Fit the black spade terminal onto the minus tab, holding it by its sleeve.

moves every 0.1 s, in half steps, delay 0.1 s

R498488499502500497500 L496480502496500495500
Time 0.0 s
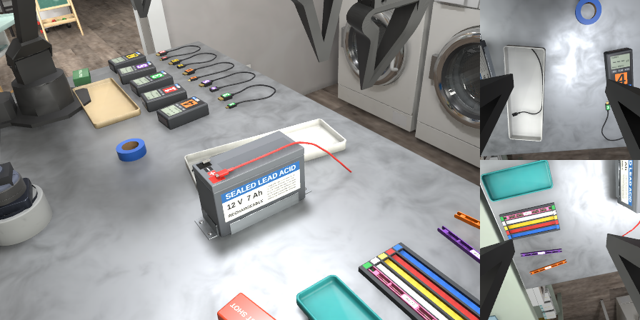C533 R522537338499600499460501591066 L459538420499600501460499592066

R499492514502496497500
R498498536501488496493
R494508571499476494500
R493518602498462493492
R487526628495446494500
R482534641492432494494
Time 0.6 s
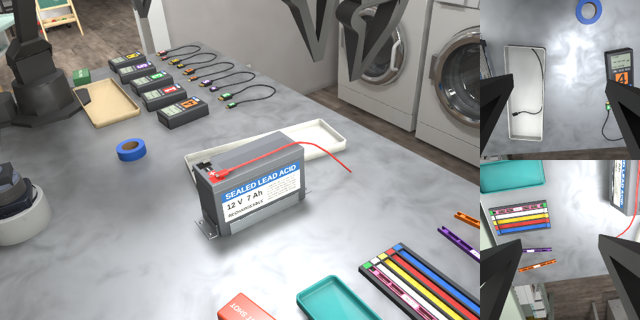C533 R521539346501600498451502587053 L459538420499600501460499592066

R480542643490422493500
R481546636488416493495
R485548624486414492500
R489548612486414492496
R490550603485414494500
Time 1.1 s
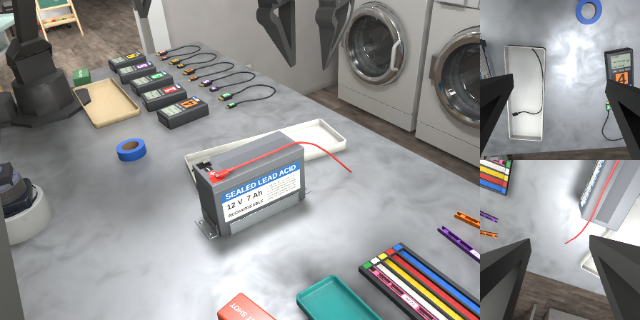C533 R518548371507599491414510551042 L459538420499600501460499592066

R491552596485414494495
R490558590485414494500
R491564588485414494497
R494572588483414492500
R496582585483414492500
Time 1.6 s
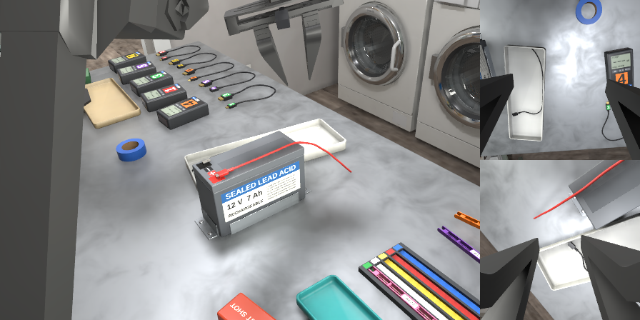C533 R517561390516598486402515491030 L459538420499600501460499592066

R498594579483418492500
R503602572483426492500
R506600562486440495500
R507590548491456496500
R505570536495472496500
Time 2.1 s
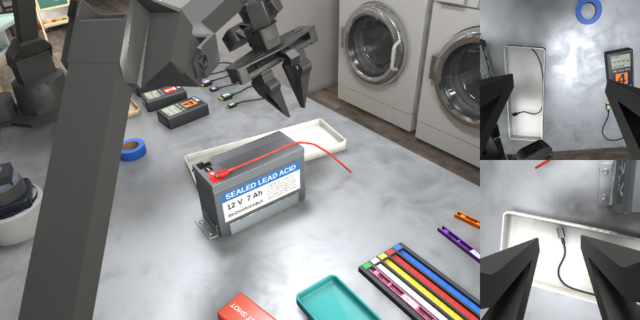C533 R517581404527595484421512440030 L459538420499600501460499592066

R505550526
R504526521
R504508515505498496500
hold
hold
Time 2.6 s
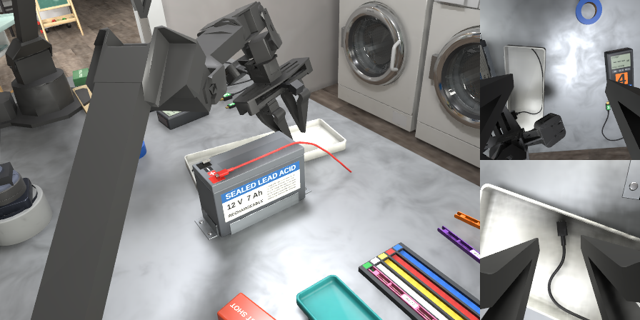C533 R518594408529594483429510430030 L459538420499600501460499592066

R501488508506500499486
R504500501502498501500
R509516494499498504500
R513528490496496505500
R516534489495498506500
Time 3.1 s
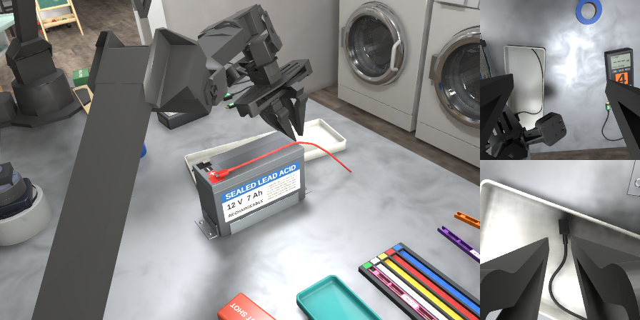C533 R518595408529594484429510430016 L459538420499600501460499592066

R512530494
R506526499
R503516502
R500510503
hold
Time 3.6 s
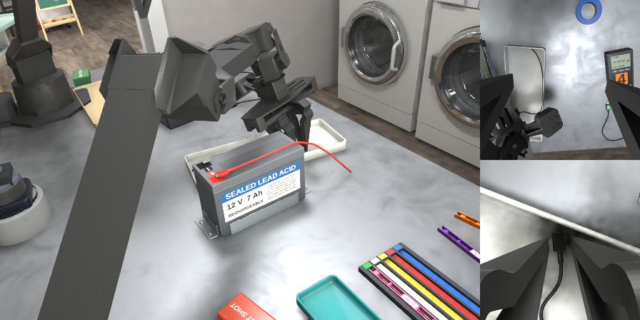C533 R519602407526595481430505429016 L459538420499600501460499592066

R502502501501500498484
hold
hold
hold
hold
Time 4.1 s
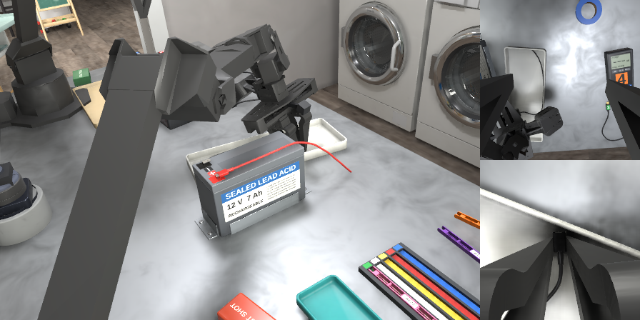C533 R519603407527595482430506429009 L459538420499600501460499592066

hold
R499448504507500498500
R496398505512502497500
R487358490516516499500
R478324479520534500500
R467320468524558501500
R458338456525576504500
R454364451524586505500
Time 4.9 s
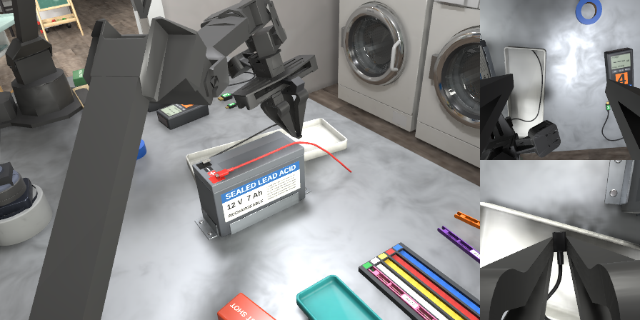C533 R516589404523595481420507440009 L459538420499600501460499592066

R456382449524588505500
R456398449521590506500
R454410451518590506500
R452420451514592505500
R450430450511592506500
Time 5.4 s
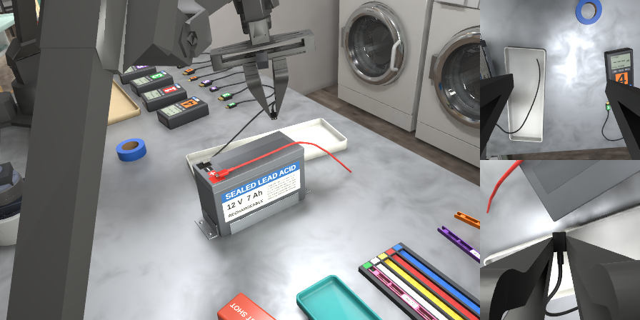C533 R507575394507598480400507499009 L459538420499600501460499592066

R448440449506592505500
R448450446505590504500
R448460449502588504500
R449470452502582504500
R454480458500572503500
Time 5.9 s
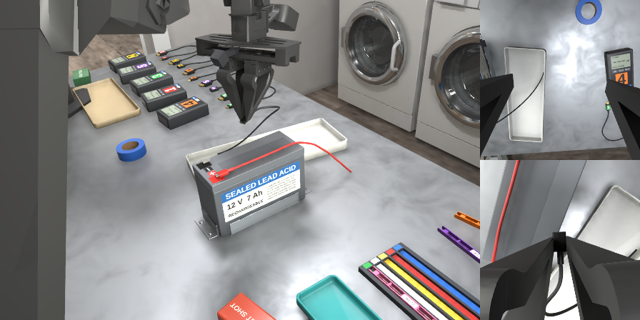C533 R497571384491597479419505559009 L459538420499600501460499592066

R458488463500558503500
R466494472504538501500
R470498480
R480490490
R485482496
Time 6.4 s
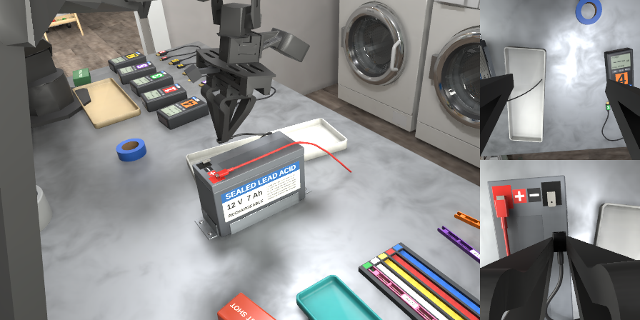C533 R489575377481596480447507584009 L459538420499600501460499592066

hold
hold
R496466502
R496468502
R496474499511498496500
R494480495514494495500
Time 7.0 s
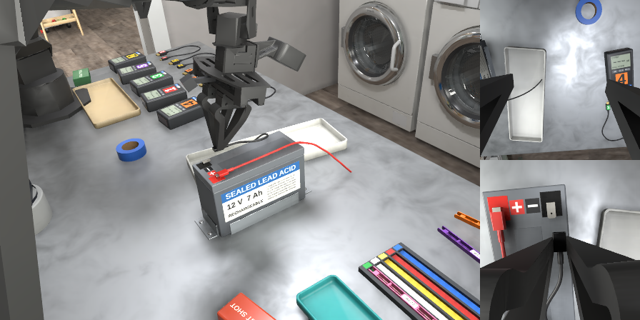C533 R488577377481596480447507585009 L459538420499600501460499592066

R495482494
R495480494514494495500
hold
hold
hold
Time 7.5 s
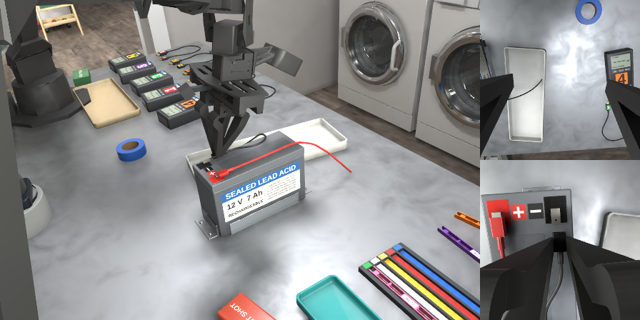C533 R487579375482597482445506584009 L459538420499600501460499592066

hold
R494470501504496491500
R490472497500496487500
R482472497498496489500
R480472497499496494500
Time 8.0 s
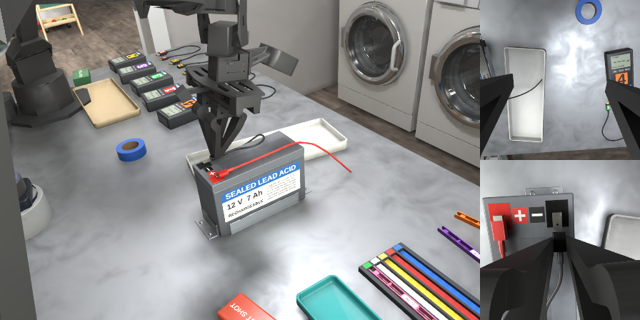C533 R486579375486597480444509583009 L459538420499600501460499592066

R480474500
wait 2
R475476496505498506500
R466476492507500510500
R458478489506498512500
R451480486503496512500
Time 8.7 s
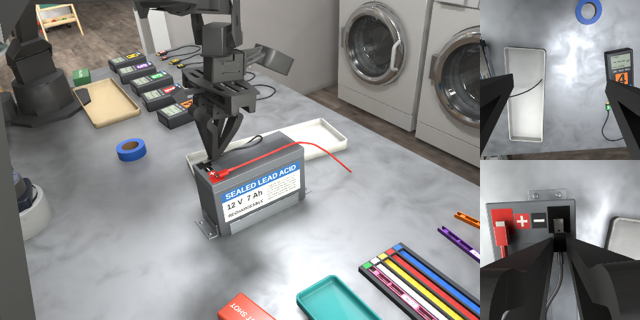C533 R486579374487597478444511582009 L459538420499600501460499592066

R446480485500494513500
R445480484498492513500
hold
hold
hold
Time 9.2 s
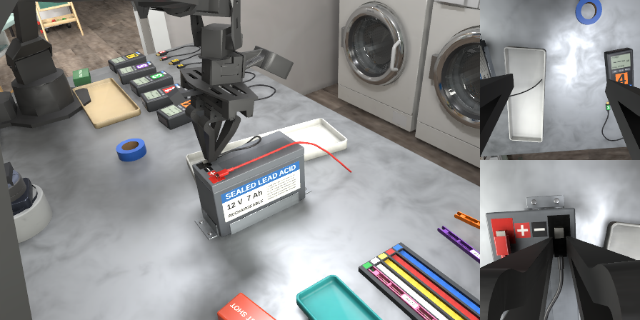C533 R485580373484597480445508583009 L459538420499600501460499592066

hold
R478480499502496504500
R501482508507500500500
R506482509508500499500
hold
hold
R507482508507502498510
R507482508507502498508
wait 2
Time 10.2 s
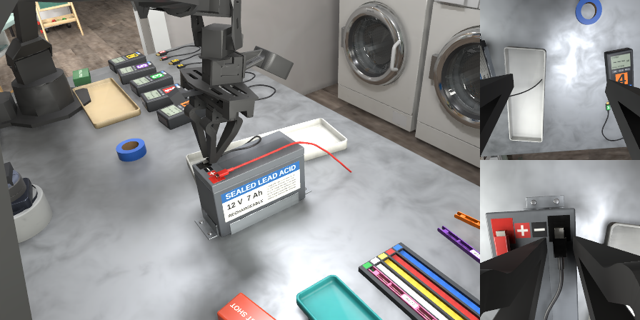C533 R485580373484597480444508583017 L459538420499600501460499592066

hold
hold
R504484511506500495500
R503486512507500490500
hold
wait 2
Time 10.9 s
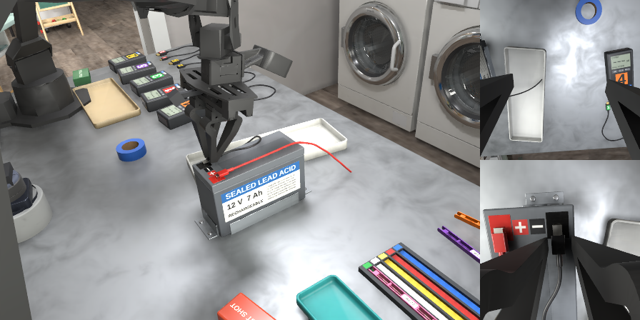C533 R485580374487597481445509583017 L459538420499600501460499592066

hold
R504486505
R506486505
hold
R508486503
hold
hold
R504486501
R504484501504500498500
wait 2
R503484500503500500483
hold
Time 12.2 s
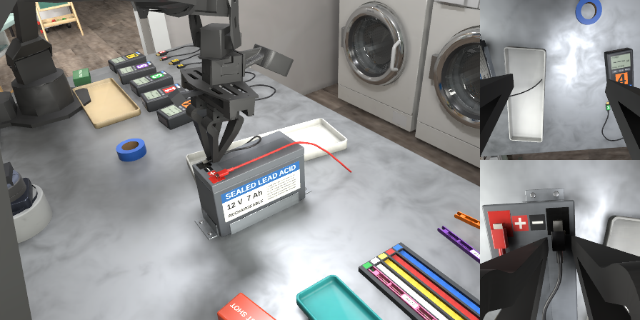C533 R486580374488598481445509583017 L459538420499600501460499592066

hold
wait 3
R486480495505498504500
R470478490505498506500
R458478486504496508500
R449480484500494510500
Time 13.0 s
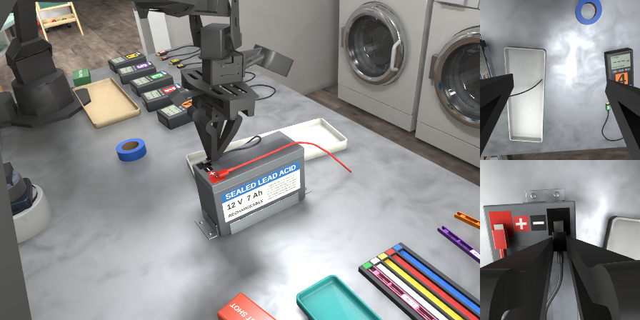C533 R486580374487598482445509583009 L459538420499600501460499592066

R445480484
R448482486
hold
hold
hold
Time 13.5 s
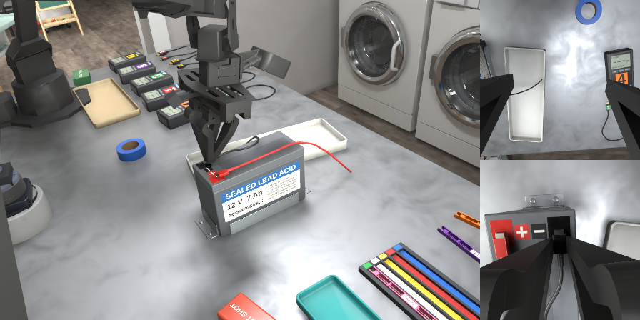C533 R484580373487597482445508583009 L459538420499600501460499592066

R471482496501496506500
R489484502504498501500
R501488506506500499500
R511490508507502498500
R513492510
hold
hold
R508488506
R500484503507500498515
R500482503
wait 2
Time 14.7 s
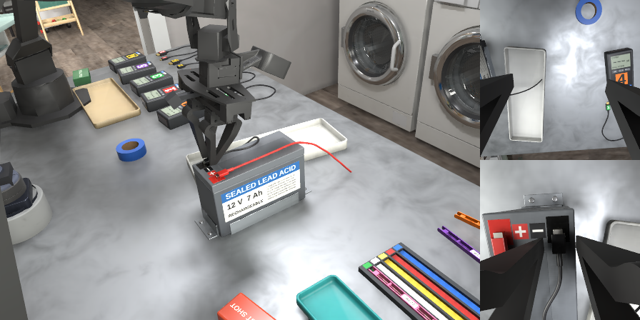C533 R484580373487598483445507583023 L459538420499600501460499592066

R499476502
R500454503507500498500
R500428503508502496516
R502398504510502497500
R502374504512500497526
R502364501
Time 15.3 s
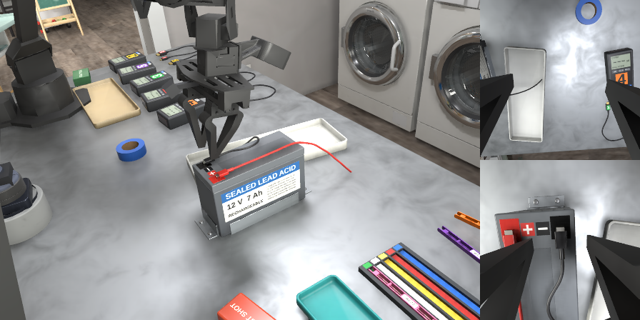C533 R484576373486597482445508583038 L459538420499600501460499592066

R501362498511500496519
R500372497
R500388497
R500418500506500499500
R500446503503500500500
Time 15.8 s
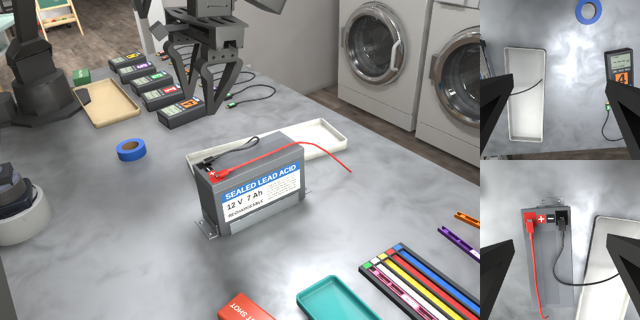C533 R485557373487597482445508583066 L459538420499600501460499592066

hold
hold
hold
hold
hold
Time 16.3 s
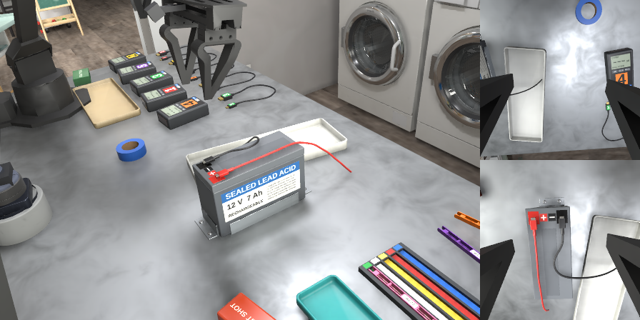C533 R484553373487597482445508583066 L459538420499600501460499592066

hold
hold
hold
hold
hold
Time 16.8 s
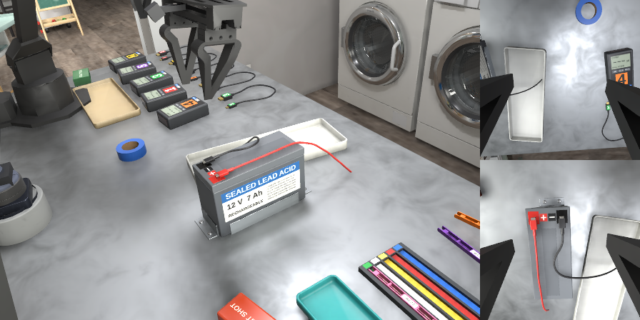C533 R484553373487597482445508583066 L459538420499600501460499592066

done
